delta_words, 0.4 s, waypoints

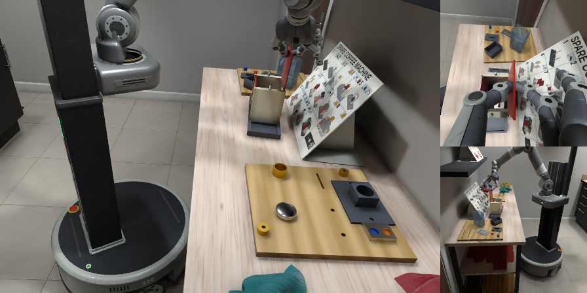R 253 275 996, 17 73 66, 99 -10 -14, 0, tips 0 -11 174, 30 94 176, 0 9 177, -30 94 176. Base. Camera 1329, 4 55 83, 100 -8 0

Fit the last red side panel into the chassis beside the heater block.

R left 5 down 61 tipnear 2 cw 3t500525487i500500501m500463476r500500500
